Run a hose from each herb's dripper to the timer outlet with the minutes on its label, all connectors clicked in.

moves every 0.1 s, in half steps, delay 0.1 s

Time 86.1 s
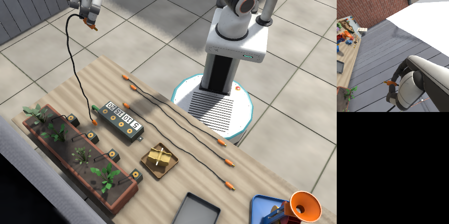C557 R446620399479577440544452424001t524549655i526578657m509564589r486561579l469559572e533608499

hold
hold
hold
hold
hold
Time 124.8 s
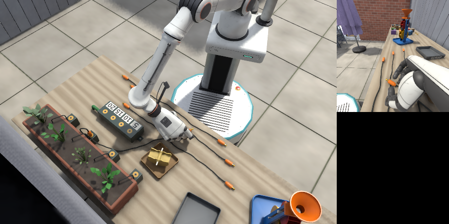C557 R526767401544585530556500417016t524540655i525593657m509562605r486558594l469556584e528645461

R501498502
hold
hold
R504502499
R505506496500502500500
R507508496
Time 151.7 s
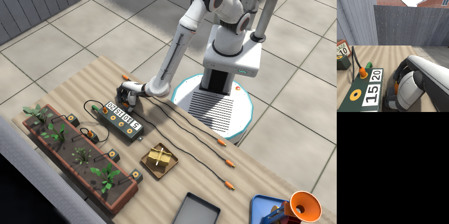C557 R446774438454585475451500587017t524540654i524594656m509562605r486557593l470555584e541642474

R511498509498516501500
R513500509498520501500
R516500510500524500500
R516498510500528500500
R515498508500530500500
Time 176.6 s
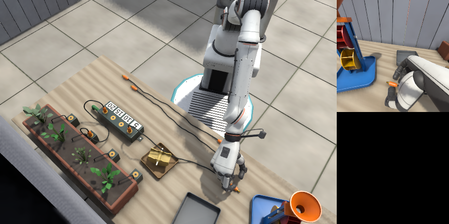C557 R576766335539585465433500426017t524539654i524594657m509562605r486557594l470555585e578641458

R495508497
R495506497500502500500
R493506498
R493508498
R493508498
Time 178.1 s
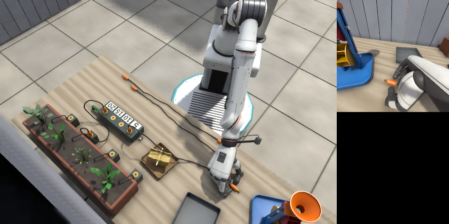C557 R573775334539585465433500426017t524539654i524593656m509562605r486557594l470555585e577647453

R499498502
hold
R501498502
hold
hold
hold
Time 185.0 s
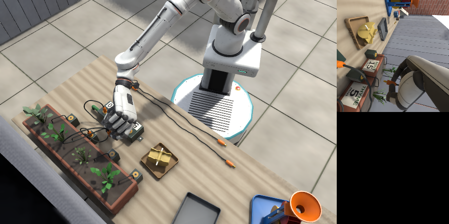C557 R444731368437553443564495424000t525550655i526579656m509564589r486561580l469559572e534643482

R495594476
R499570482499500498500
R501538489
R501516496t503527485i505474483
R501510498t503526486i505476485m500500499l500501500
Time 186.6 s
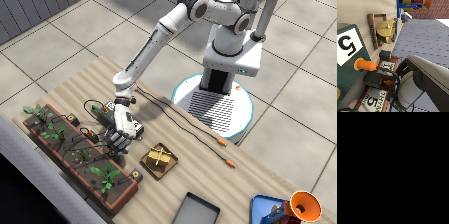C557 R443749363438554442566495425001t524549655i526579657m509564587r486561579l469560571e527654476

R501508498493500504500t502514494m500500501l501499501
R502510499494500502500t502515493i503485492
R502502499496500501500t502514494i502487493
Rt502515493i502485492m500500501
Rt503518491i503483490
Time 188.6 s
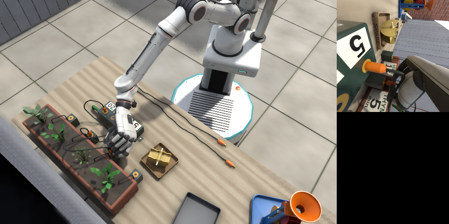C557 R443752362437550440566493425000t523550655i526578657m509564589r486561579l469559572e526657475

R502508501
R504510501
R502498501
hold
hold
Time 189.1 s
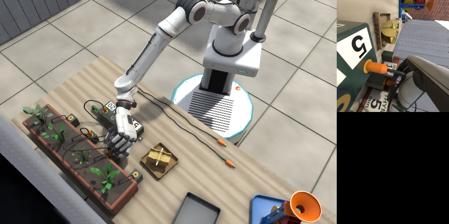C557 R443752362438550440566494425000t522550655i526578657m509564589r486561579l469559572e526657475

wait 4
R502502501
R503506503
R503510503
R503514503
R503520503
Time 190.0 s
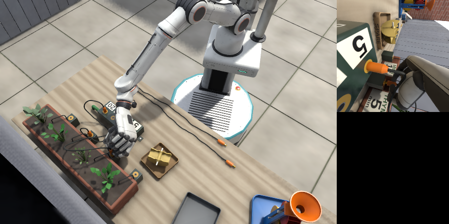C557 R443753362437550440566493425000t522550655i526578657m509564589r486561579l469559572e526657475

R503526503
R503526503
R503534503
R503540503
R505540503
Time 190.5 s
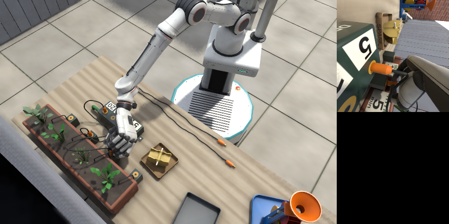C557 R443755363437550440566494425000t518551654i526579657m509564589r486561579l469559572e525659474

R505536503
hold
hold
R506536505
R504538505
R504540505
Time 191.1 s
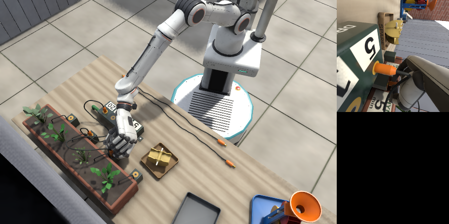C557 R443756363437550440566493425000t516551653i526579657m509564589r486561579l469559572e525659474

R504544505
R504546505
R504546505
R504546505
hold
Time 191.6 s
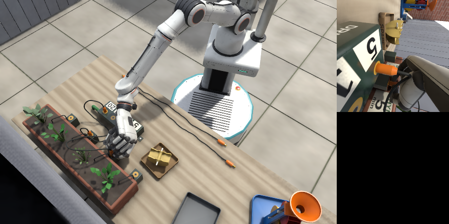C557 R443756363437549440566493425000t515551653i526579657m509564589r486561579l469559572e525660474

hold
R502538506496500495500
R502530506491500492500
R500528506491500492500
R500526506491500492500
R500532506
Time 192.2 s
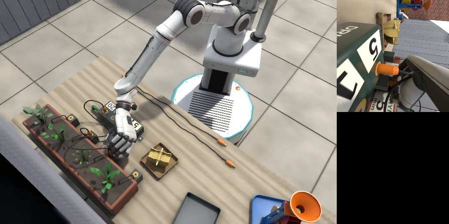C557 R443756363440550438566486426000t515552653i526579657m509564589r486561579l469559572e524661475

R502538506496500499500
R504544505
R504550505
hold
hold
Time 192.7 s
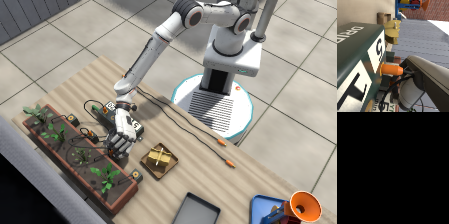C557 R443757363440549437566484426000t515552653i526579657m509564589r486561579l469559572e522662475

hold
R503528503
R503516503
R501504502
R501494502
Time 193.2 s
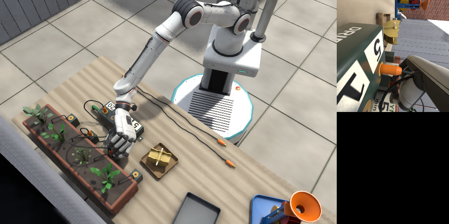C557 R443757363441550437565484426000t516551653i526579657m509564589r486561579l469559572e523662475

R501490502
hold
hold
R501492502
hold
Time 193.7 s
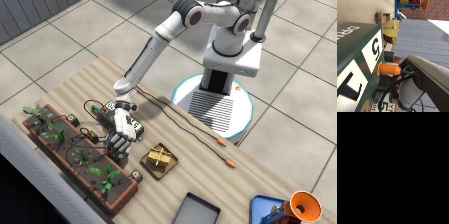C557 R443756363441550437565484426000t518551654i527579657m509564589r486561579l469559572e523661475

hold
R502496501t510524487i505477484m500500501r500500501l500500501
R504498499t508511495i502491492m500498507r500500504l501499502
Rt506495500i499508498m500498512r500497511l501497507
Rt505489501i498515499m500499509r500497508l501497511
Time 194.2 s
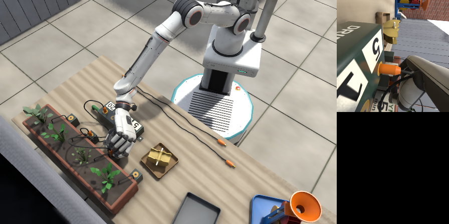C557 R443756363440549437565484426000t520550654i527580656m509562596r486560583l469558574e523661475

R504502501499500498500t505488501i497516500m500500509l501498509
Rt503489501i498510501m500500503r500500503
R506498505i500502500m500500503r500500503l501500502
R509494508m500500502r500500503
R510484512i500499500r500500503
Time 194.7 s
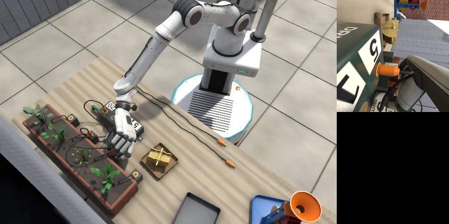C557 R444756363441550437565484426020t525536655i524594656m509562604r486558591l470556584e523660475

R513476515t500501500r500499502l500500501
R519460519r500499502
R524450524t500502500
R528438531t499503500
R533430534
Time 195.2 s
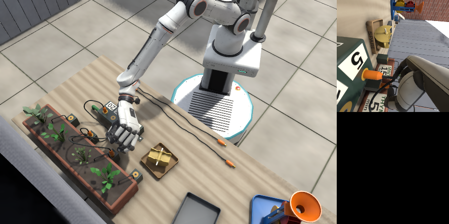C557 R448747368441549436565483426019t525537655i524594656m509562605r486557594l470556585e527653478

R533422534
R532416536
R529416548501506496500
R528426556501512489500
R523442554503520482500
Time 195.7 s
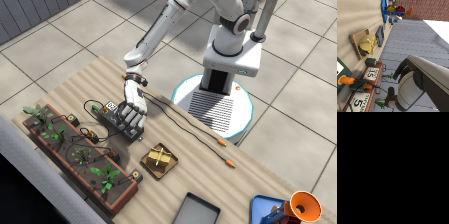C557 R456726379440550438563482424017t524539655i524594656m509562605r486557594l470556585e539635488

R517454549504526478500
R513464544503528476500
R511466543501530475500
R510470539499530475500
R509472537499530477500
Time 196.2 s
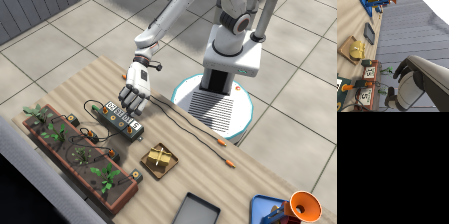C557 R460716392439564454537472411017t524539655i524594656m509562605r486557594l470556585e553624499

R509478535497530478500
R506480534498528480500
R503490522498516488500
R502496508
R501500502502502499500
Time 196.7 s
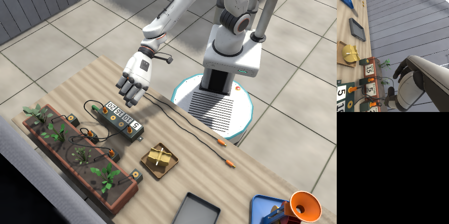C557 R461712401442574466512466407017t524539655i524594656m509562605r486557594l470556585e563619505

hold
hold
R503492516497512490500
R501488531495524483500
R500488535494530479500
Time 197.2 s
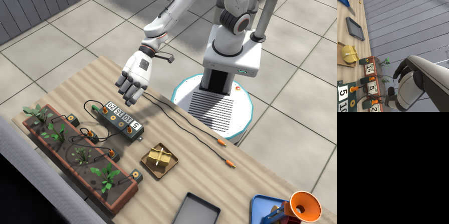C557 R461711404444577470501465406017t524539655i524594656m509562605r486557594l470556585e566618506

R500492534494530479500
R498494534494530479500
R498496534494532479500
R497498532494532481500
R495500531494530481500
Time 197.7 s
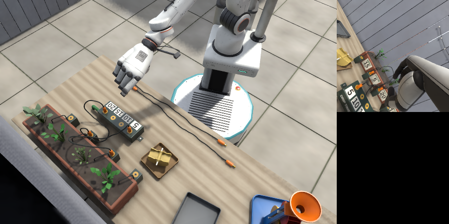C557 R461711413453586479470462413017t524539655i524594656m509562605r486557594l470556585e570617510

R495502531494530481500
R493502531492532481500
R493502531491532484500
R492504530493530485500
R494502523494524487500
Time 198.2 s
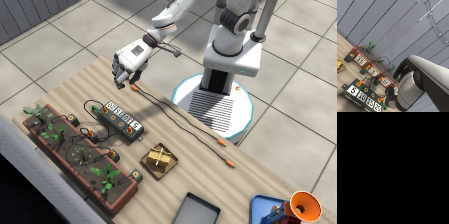C557 R460713422464592485437464431017t524539655i524594656m509562605r486557594l470556585e574616512

R498498513498514492500
R500498506499506498500
hold
hold
R501498502
hold
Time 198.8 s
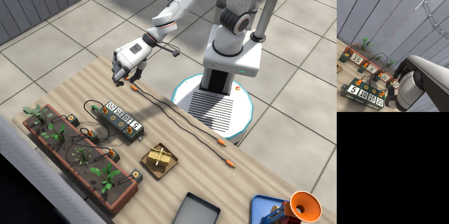C557 R459713424467593486431466436017t524539655i524594656m509562605r486557594l470556585e574616512

hold
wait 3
R500500500
hold
hold
hold
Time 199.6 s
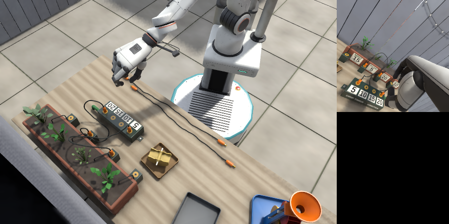C557 R459713424467593486431466436017t524539655i524594656m509562605r486557594l470556585e574616512

R499500509499504498500
R496502516498510494500
R496504520496512493500
R494504527495516489500
R490506536493524483500
R490508541492530481500
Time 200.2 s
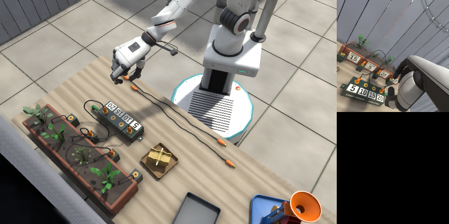C557 R458714429472595486422469446017t524539655i524594656m509562605r486557594l470556585e574616513

R491508538492530481500
R489506539493532483500
R490506536493532483500
R492506534493532485500
R491504532493532485500
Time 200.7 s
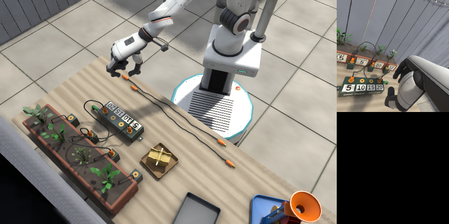C557 R456717439485598484405481474017t524539655i524594656m509562605r486557594l470556585e574616513

R492504530494532487500
R493506531492534488500
R494506529492534488500
R494506529493534490500
R494506529493534490500
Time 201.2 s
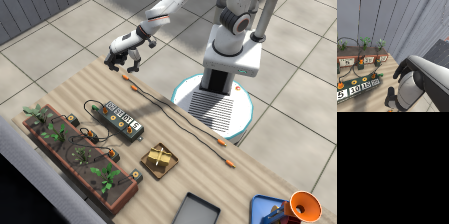C557 R454719447492598480400493506017t524539655i524594656m509562605r486557594l470556585e572616512

R494508529495534489500
R494506529495534491500
R496506526494534494500
R497506526494536494500
R497506526496536493500
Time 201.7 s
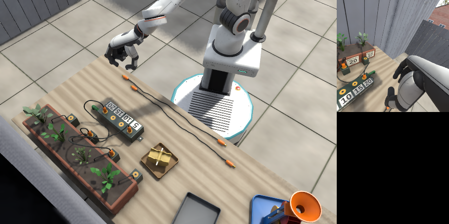C557 R452721454493597476407502535017t524539655i524594656m509562605r486557594l470556585e570616511

R497506524496536493500
R497508524494536495500
R497508526495536497500
R497510526497536497500
R497510524497536497500
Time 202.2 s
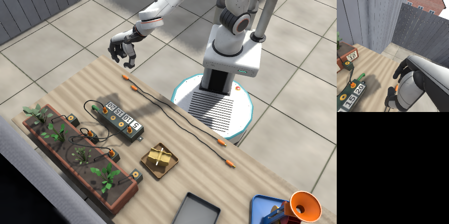C557 R451723461489596473424509565017t524539655i524594656m509562605r486557594l470556585e567617509

R496512522497536497500
R498514520499536498500
R498514520500536500500
R500516519500536500500
R498516520500536500500
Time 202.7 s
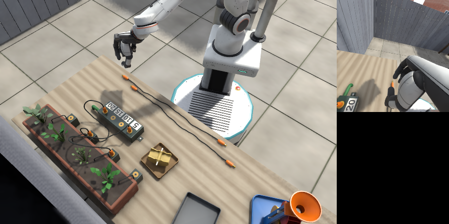C557 R449726467481595476452513587017t524539655i524594656m509562605r486557594l470556585e562619506

R499518517502536499500
R498520515502534501500
R500522515503536503500
R500524513503536503500
R499526511504536505500
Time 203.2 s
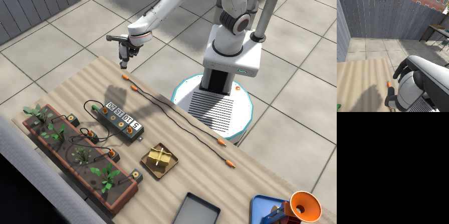C557 R448732472473595485484511598017t524539655i524594656m509562605r486557594l470556585e554623500

R499526511506536505500
R499528509506536506500
R499530509507534508500
R500532506507534508500
R501532504507534508500
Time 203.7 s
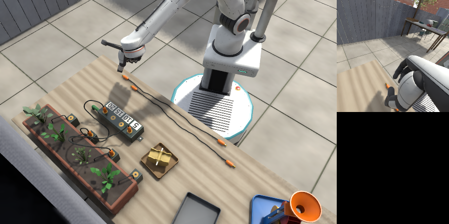C557 R447739475465594500518507598017t524539655i524594656m509562605r486557594l470556585e544630493

R501534504509534508500
R501538504509534510500
R499540502510534512500
R499544504510534512500
R496556507509528510500
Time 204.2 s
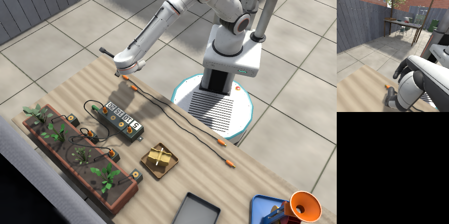C557 R446750477459588523551501586017t524539655i524594656m509562605r486557594l470556585e531645482

R495568512509522508500
R498562513506514505500
R499542511
R500522506
R501512504
